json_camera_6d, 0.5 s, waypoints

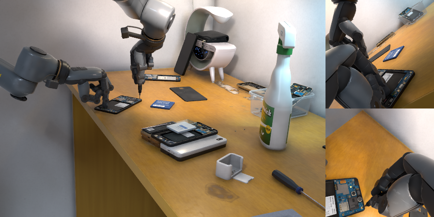R -66 -83 1202, -3 94 33, -33 -32 89, 0, tips 19 40 122, 24 54 124, 6 55 124, -14 43 56. L -156 -17 1146, 39 77 50, -79 56 -24, 0, tips 23 -44 81, 23 -40 120, 6 -44 75, -13 -40 67. Base. Camera 377, 4 -95 -32
{"right": {"position": [-0.066, -0.083, 1.202], "rotation": [-0.943, 0.079, -0.323, -0.331, -0.320, 0.888], "gripper": 0.000, "thumb": [0.019, 0.040, 0.122], "index": [0.024, 0.054, 0.124], "middle": [0.006, 0.055, 0.124], "ring": [-0.014, 0.043, 0.056]}, "left": {"position": [-0.156, -0.017, 1.146], "rotation": [0.467, 0.299, -0.832, -0.792, 0.561, -0.242], "gripper": 0.000, "thumb": [0.023, -0.044, 0.081], "index": [0.023, -0.040, 0.120], "middle": [0.006, -0.044, 0.075], "ring": [-0.013, -0.040, 0.067]}, "base": [0.000, 0.000, 0.000]}

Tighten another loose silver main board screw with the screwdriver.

{"right": {"position": [-0.064, -0.079, 1.203], "rotation": [-0.884, -0.186, 0.429, 0.466, -0.271, 0.842], "gripper": 0.000, "thumb": [0.020, 0.061, 0.112], "index": [0.023, 0.043, 0.119], "middle": [0.006, 0.041, 0.116], "ring": [-0.013, 0.042, 0.056]}, "left": {"position": [-0.157, -0.011, 1.150], "rotation": [0.463, 0.307, -0.832, -0.800, 0.549, -0.242], "gripper": 0.000, "thumb": [0.024, -0.043, 0.081], "index": [0.023, -0.037, 0.119], "middle": [0.006, -0.044, 0.076], "ring": [-0.013, -0.040, 0.067]}, "base": [0.000, 0.000, 0.000]}
